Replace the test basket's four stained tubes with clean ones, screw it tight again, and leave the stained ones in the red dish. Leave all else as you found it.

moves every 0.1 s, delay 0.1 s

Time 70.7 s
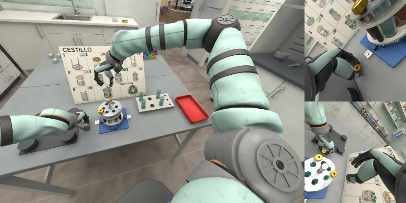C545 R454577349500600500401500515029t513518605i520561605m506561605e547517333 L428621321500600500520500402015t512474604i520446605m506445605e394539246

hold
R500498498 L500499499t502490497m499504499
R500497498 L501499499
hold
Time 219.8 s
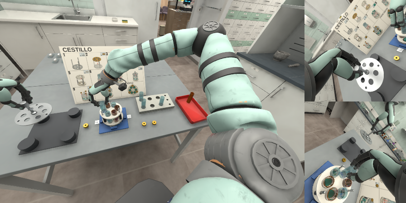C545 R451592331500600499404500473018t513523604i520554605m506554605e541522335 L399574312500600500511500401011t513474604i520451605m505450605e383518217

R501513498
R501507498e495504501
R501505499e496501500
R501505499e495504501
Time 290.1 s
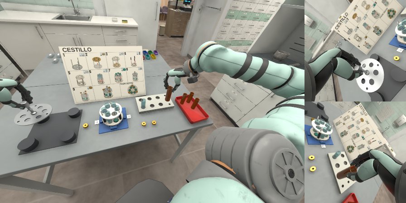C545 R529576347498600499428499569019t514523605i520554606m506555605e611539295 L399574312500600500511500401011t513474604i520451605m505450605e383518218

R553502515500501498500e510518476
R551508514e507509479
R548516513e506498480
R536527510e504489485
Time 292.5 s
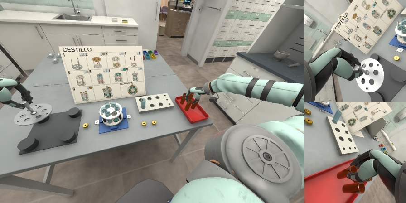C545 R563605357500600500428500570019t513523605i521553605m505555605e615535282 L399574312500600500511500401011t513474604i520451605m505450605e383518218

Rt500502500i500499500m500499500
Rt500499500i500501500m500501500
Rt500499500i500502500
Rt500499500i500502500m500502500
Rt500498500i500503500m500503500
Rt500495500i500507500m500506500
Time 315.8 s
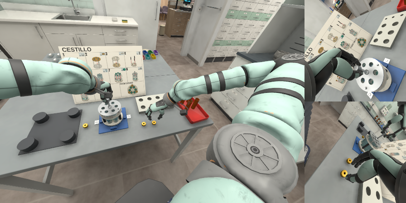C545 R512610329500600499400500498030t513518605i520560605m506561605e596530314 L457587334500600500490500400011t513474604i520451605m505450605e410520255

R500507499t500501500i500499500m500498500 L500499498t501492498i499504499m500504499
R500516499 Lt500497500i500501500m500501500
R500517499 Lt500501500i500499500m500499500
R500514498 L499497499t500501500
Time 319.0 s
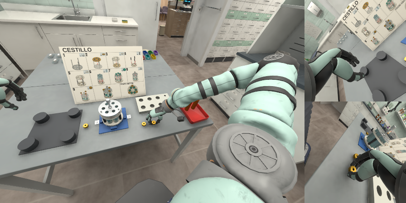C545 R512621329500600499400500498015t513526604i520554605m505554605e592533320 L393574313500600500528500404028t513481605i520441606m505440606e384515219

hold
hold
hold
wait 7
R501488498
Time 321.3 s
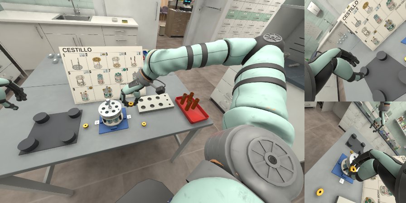C545 R481583326501600499400501490015t513526604i520554605m505554605e578524326 L393574313500600500528500404028t513481605i520441606m505440606e385515218

R447493491501496501500
R447492492500496501500
R450495493500497501500
R463504498501498501500
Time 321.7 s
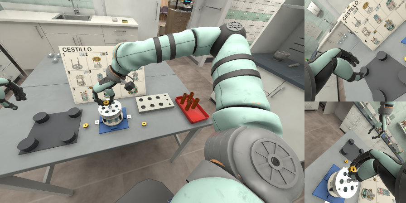C545 R458580323501600499401501485015t513526604i520554605m505554605e554521334 L393574313500600500528500404028t513481605i520441606m505440606e385515218

R479514504501498502500
R494519506
R504520506e498509503
R505518504e499509503
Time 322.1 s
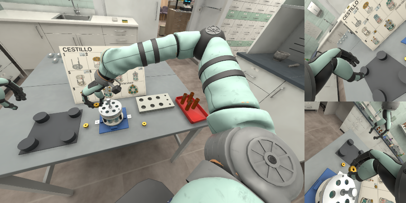C545 R450587324500600500402500482015t513526604i520554605m505554605e543524336 L393574313500600500528500404028t513481605i520441606m505440606e385515218

R503515501e496508502
R501509499e498506502
hold
hold
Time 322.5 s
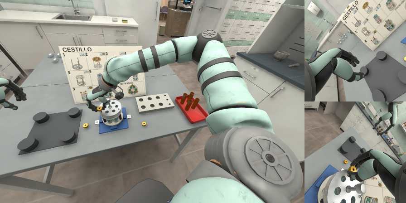C545 R451593325500600500402500482015t513526604i520553605m505554605e543527337 L393574313500600500528500404028t513481605i520441606m505440606e385515218

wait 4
R501499499
hold
hold
R502499499
hold
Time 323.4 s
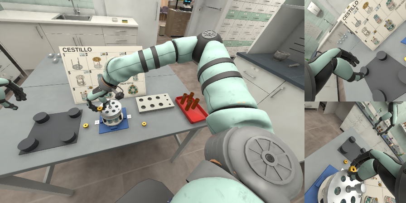C545 R451593325500600500402500482015t513526604i520553605m505554605e543527337 L393574313500600500528500404028t513481605i520441606m505440606e385515218

R501500499
R501501499
R501501499
R501501499
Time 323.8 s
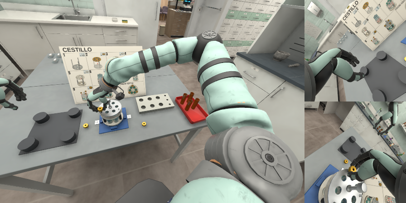C545 R451593325500600500402500482015t513526604i520553605m505554605e543527337 L393574313500600500528500404028t513481605i520441606m505440606e385515218

R500501499
R500501499
hold
R501499499
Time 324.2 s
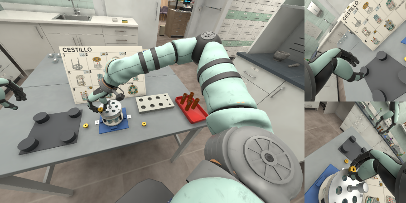C545 R451595325500600500402500482015t513526604i520553605m505554605e543528337 L393574313500600500528500404028t513481605i520441606m505440606e385515218

hold
hold
R501499499
R501500499
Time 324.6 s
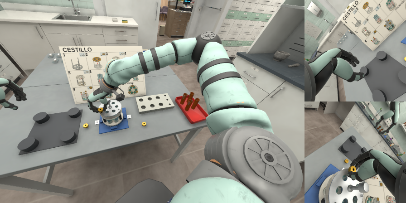C545 R451595325500600500402500482015t513526604i520553605m505554605e543528337 L393574313500600500528500404028t513481605i520441606m505440606e385515218

R501501499
R500500499500503500500
R500499499500517500500e492482494
R500499499500532499500
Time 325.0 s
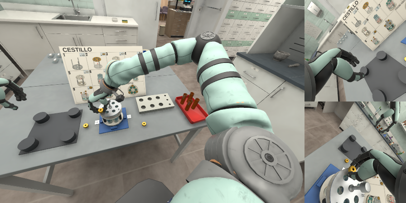C545 R451596325500600500401500488015t513526604i520554605m505554605e543528337 L393574313500600500528500404028t513481605i520441606m505440606e385515218

R500499498500541499500
R500499498500546500500
R500498499500548501500
R500498499501549500500e463487488
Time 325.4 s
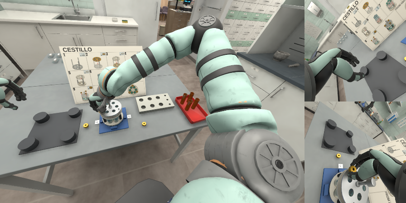C545 R451596325500600499413501549015t512526604i520553605m505554605e537519334 L393574313500600500528500404028t513481605i520441606m505440606e385515218

R500498499501549500500
R500498499501549500500e453482476
R500498499500549499500
R500499499500548499500e452482464
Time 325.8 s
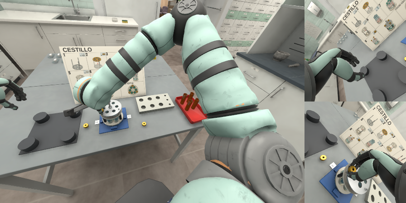C545 R451596325499600499468500595015t512526605i520553605m505554605e520512327 L393574313500600500528500404028t513481605i520441606m505440606e385515219

R501498499501536499500
R501498499501516499500
R501499499500504500500
R502498499t503510497m501495498
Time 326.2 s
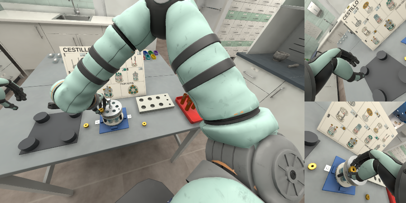C545 R451596326500600500509500600015t511526604i520553605m505554605e507506316 L393574313501600500528500404028t513481605i520441606m505440606e385515219

hold
R501498499500499499500t501505499i499498500m500498499
R501498499500498499500t499500500i499500500m499500500
R501498499500485500500t499499500i500501500m499501500
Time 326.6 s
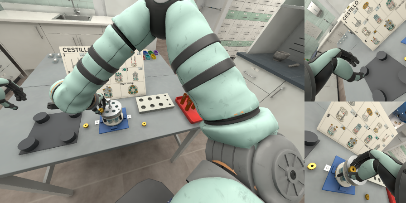C545 R451595325500600500508500600016t512526605i520554605m505554605e506506316 L393574313500600500528500404028t513481605i520441606m505440606e385515218

R502499499499466501500t499498500i500501500m500502500
R502499500499454501500t500498500i500502500m500502500
R503499500500450500500t500498500
R503499500500449500500
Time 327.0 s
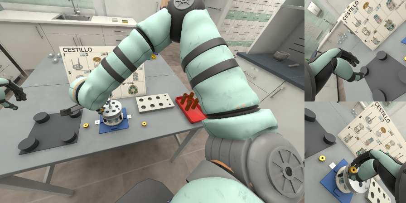C545 R451595325500600499457501590020t511523605i520556605m505557605e517510324 L393574313500600500528500404028t513481605i520441606m505440606e385515218

R502499500500449501500t501498500i501500500m500499500e544521521
R501499500500452501500t501499500
R501498500499455500500
R501499500499457500500t501500500m501500500
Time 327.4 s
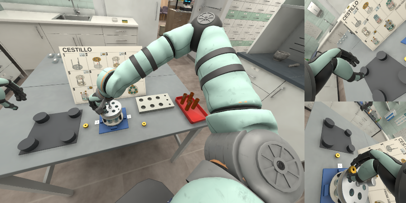C545 R451596325501600500407501537022t512522605i520556605m505557605e535517333 L393574313500600500528500404028t513481605i520441606m505440606e385515218

R500498501499459501500e514523510
R500498501499461501500i499500500e512541515
R500499500499472502500
R500499499499487501500
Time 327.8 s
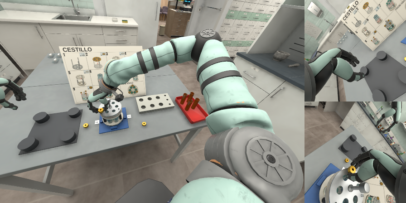C545 R451595325501600501402501478022t513522605i520556605m506557605e542526336 L393574312501600500528500404028t513481605i520441606m505440606e385515218

hold
hold
R501499498
hold
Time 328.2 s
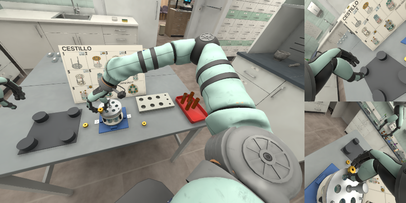C545 R451594325500600500404500472022t513522605i520556605m506557605e543529337 L394573312500600500528500404028t513481605i520441606m505440606e385515218

hold
hold
R501499499
R501499499
hold
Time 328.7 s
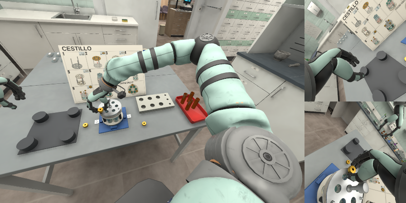C545 R451595325500600500404500472022t513522605i520556605m506557605e543529337 L394573312500600500528500404028t513481605i520441606m505440606e385515218

hold
Rt500504500i500497500m500497500
Rt500506500i500495500m500495500
R500499499500501500500t500502500i500499500m500499500
R501499499500504500500t501505498i500498499m500499499
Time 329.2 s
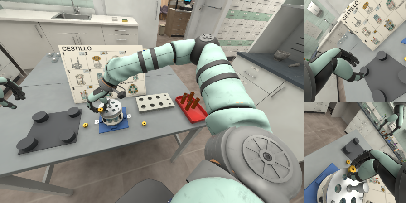C545 R451595325500600500404500472017t512524605i520554606m506554606e543530337 L394573312500600500528500404028t513481605i520441606m505440606e385515218

R501499499500518500500t501509497i500497499m499497498
R501499498500532500500t501507498m499497499
R501498497500539500500
R500498497500543500500t502507498i499496498m500498499
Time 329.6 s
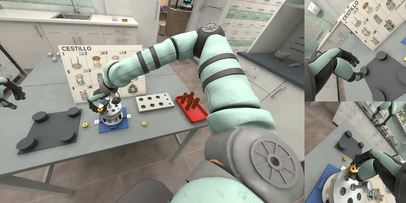C545 R451595325501600500400501506016t512526604i520555605m505554605e542523335 L394573312500600500528500404028t513481605i520441606m505440606e385515218

R499498498500545500500t502508498i499495499m500496499
R499498499501548500500i499496499e467486490
R500498499501550500500t502509498i499495499m500496499
R500498498501551500500
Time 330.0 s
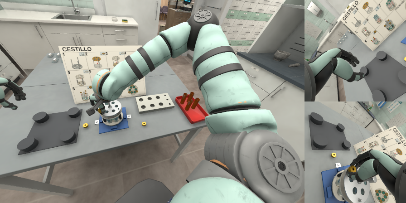C545 R451596325500600499428501569015t512526604i520554605m505553605e532517332 L393574313500600500528500404028t513481605i520441606m505440606e385515218

R499498499501551499500t502511497m500496498e450481472
R500498499501551499500
R500498499501545499500e457485466
R500498499501525499500
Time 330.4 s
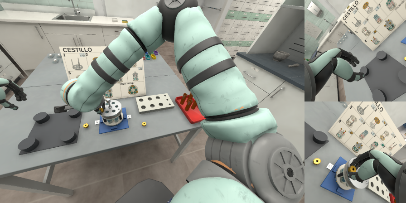C545 R451596326499600499495501600015t512526604i520553605m505553605e513509322 L393574313500600500528500404028t513481605i520441606m505440606e385515219

hold
R502498499500501500500
hold
hold
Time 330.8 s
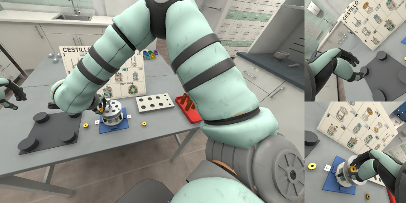C545 R451596325499600500509500600015t512526604i520553605m505554605e506506316 L393574313500600500528500404028t513481605i520441606m505440606e385515218

Rt502507498i499497499m500497499
R500498499500495500500t500502500i500499500m500499500
R501498500500477500500t500499500i500501500m500501500
R502498500500459500500t500498500i500501500m500501500
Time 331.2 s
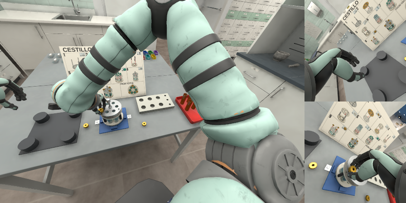C545 R451596325500600500501500600016t512526604i520554605m505554605e507506316 L393574313501600500528500404028t513481605i520441606m505440606e385515218

R502499500500451500500t500498500i500502500m500502500
R502499500500450500500
R502499500500450501500i500501500
R502499500500450501500m500499500e541519518
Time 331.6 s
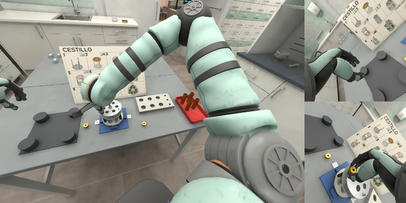C545 R450596325501600500434501575020t512523605i520556605m505556605e524513328 L393574313500600500528500404028t513481605i520441606m505440606e385515218

R502499500499452500500
R502499500499456500500t500499500m500500499
R500498500499458501500t501499500m500501500
R499498500499460501500e512530512
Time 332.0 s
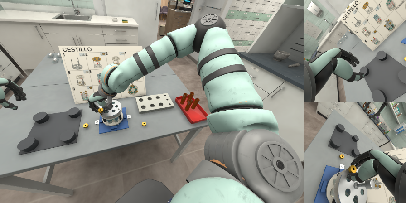C545 R451596325502600500401502515021t512523604i520556605m505556605e538518333 L393574313500600500528500404028t513481605i520441606m505440606e385515218

R500498500499464501500e511545515
R501499500499478501500
R501499499499492501500
hold
